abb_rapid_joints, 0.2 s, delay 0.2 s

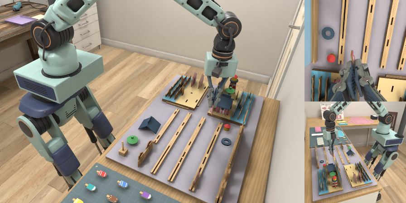R joints -4 45 18 80 -15 57 -86, 592 155 140, 0 0 -100, -93 -37 0, 2. Torso joints 374. Base. Camera 718 -564 662, -37 71 -60, 88 47 1
MoveAbsJ [-4.1,44.8,18.0,80.3,-15.2,57.2,-86.1], vmax, fine, tool0;
g_MoveTo 1.7;
Set_torso [374.0];
Set_base [0.0,0.0,0.0];

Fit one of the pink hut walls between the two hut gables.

MoveAbsJ [-8.1,41.3,23.6,81.1,-17.4,60.9,-94.8], vmax, fine, tool0;
g_MoveTo 0.0;
